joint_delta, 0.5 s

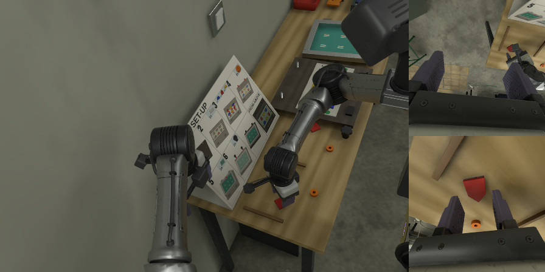R joints 63 28 -86 115 64 -92 36, 397 -57 46, 0 0 -100, 78 -63 0, 46. L joints 101 36 -83 99 101 -102 64, 521 160 341, 0 0 -100, 0 -100 0, 94. Torso joints 320. Base. Camera 169 467 1041, 43 -49 -75, -87 -46 -20

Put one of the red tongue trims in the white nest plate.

R476496483474469526486500 B500500500
